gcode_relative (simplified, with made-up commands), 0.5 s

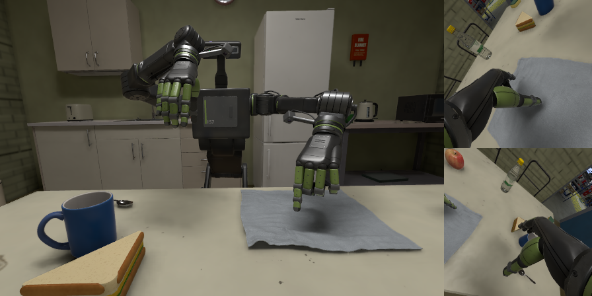R 605 -24 972, 0 0 -100, 100 0 0, 96, tips 15 -12 123, 21 106 124, 4 106 125, -13 107 122, -28 104 102. L 631 242 803, 0 0 -100, -81 58 0, 46, tips 51 -18 124, 16 -110 122, 5 -48 91, -11 -46 92, -30 -47 89. Camera 1056 93 989, -98 -9 -18, -9 100 -2

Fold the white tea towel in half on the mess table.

T1 M100 (index) -1.0 0.0 0.0
T1 M100 (middle) 0.0 -8.0 0.0
T1 M100 (ring) 0.0 -4.0 0.5
T2 G91 G1 X0.0 Y0.0 Z0.0 A0.0 B0.0 C0.0 S72.1
T2 M100 (thumb) -10.2 5.1 -1.5
T2 M100 (middle) 0.1 0.8 -2.2
T2 M100 (ring) -0.1 -0.2 -6.1
T2 M100 (little) 1.2 0.2 -8.7
